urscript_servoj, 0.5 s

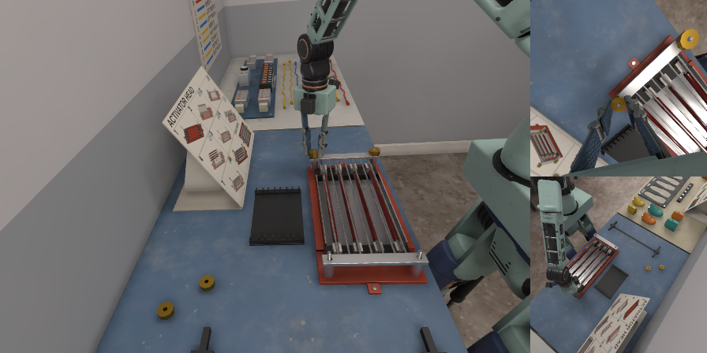R joints 31 43 -19 103 22 38 57, 377 -350 84, 0 1 -100, -87 50 0, 29. Torso joints 403. Base. Camera 451 459 564, 8 -82 -57, -100 -4 -8
servoj([0.5348, 0.7447, -0.3378, 1.8000, 0.3859, 0.6704, 0.9961])
rq_move(202)
set_torso([0.403])
set_base([0.000, 0.000, 0.0000])

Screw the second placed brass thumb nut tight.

servoj([0.3349, 0.8128, -0.6061, 1.8015, 0.6633, 0.7435, 1.9000])
rq_move(218)
set_base([0.000, 0.000, -0.0001])
